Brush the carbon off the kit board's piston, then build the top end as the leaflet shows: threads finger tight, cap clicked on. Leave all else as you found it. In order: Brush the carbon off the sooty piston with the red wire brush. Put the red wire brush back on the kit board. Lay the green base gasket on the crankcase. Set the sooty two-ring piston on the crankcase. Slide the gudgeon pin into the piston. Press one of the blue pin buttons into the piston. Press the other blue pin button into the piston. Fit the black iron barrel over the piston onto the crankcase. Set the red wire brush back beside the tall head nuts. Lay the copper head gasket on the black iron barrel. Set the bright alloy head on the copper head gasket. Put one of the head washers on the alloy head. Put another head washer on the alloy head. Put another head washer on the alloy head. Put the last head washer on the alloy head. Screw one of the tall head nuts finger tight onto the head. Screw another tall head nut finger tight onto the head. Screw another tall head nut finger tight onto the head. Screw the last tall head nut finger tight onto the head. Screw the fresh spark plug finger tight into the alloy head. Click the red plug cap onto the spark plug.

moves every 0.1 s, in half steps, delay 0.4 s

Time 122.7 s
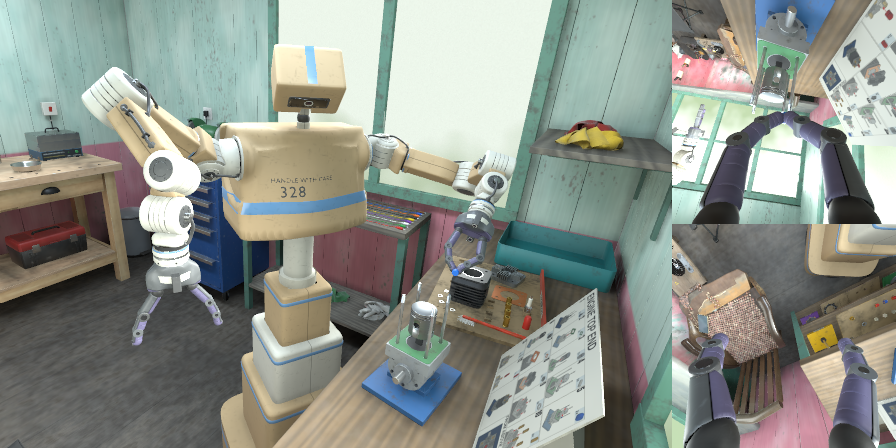C521 R433621407500600500588500548126t500426646i500574647e401519442 L579602451456566439588517455000t500507646i500493647e612572546

L489572496495506496500
L497562501498502499500t500487493i500520489
L501540504t500489495i500517492
L501522504
L501510504i500517491
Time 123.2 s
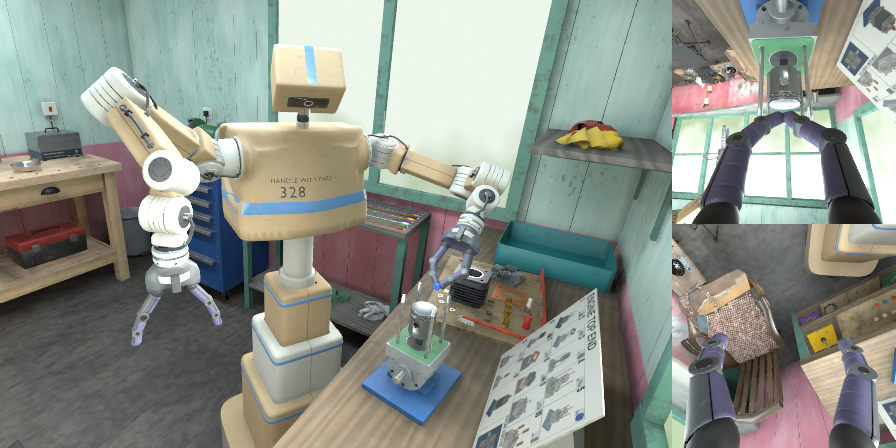C521 R433621407500600500588500548126t500426646i500574647e401519442 L570609445451566443577501436000t500507646i500493647e608574538

L499500502
L499498502
hold
hold
hold
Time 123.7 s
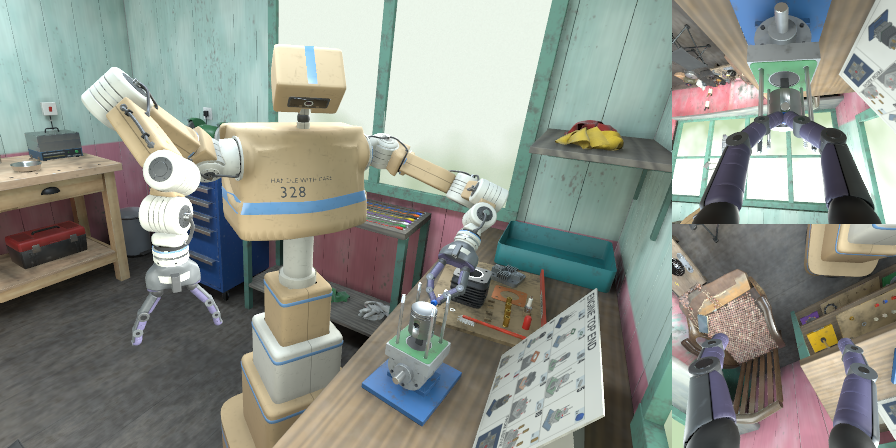C521 R433621407500600500588500548126t500426646i500574647e401519442 L569620445451565443576500435000t500507646i500493647e607579539

hold
L501498504
L500498506
hold
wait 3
L499498502
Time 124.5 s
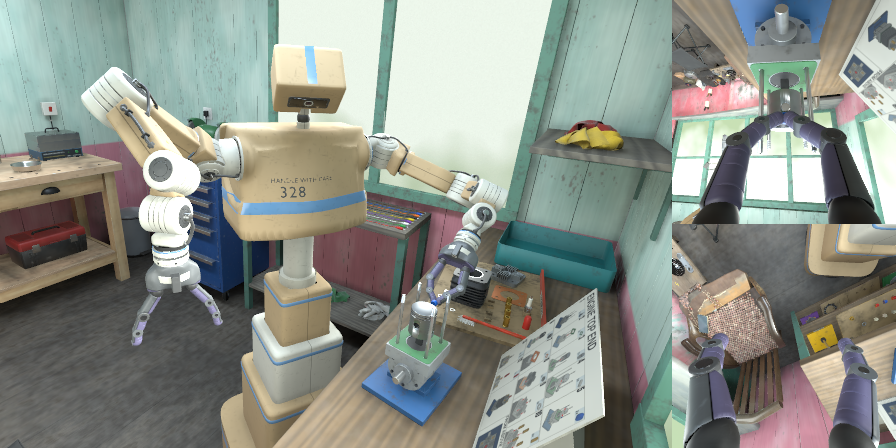C521 R433621407500600500588500548126t500426646i500574647e401519442 L569620445451565443576500435000t500507646i500493647e607580539

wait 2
L496512499
L493524495
L490524492
L489516490501498498500
L491508495
L496500501
hold
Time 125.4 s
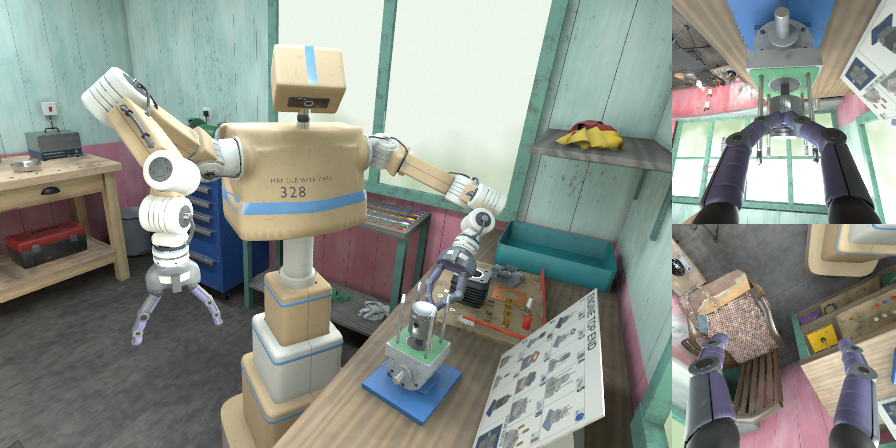C521 R433621407500600500588500548126t500426646i500574647e401519442 L569624444451566443576500435000t500507646i500493647e606581539

hold
L496496499497500501500
L494496494
L490496492
L490496492
L493498495
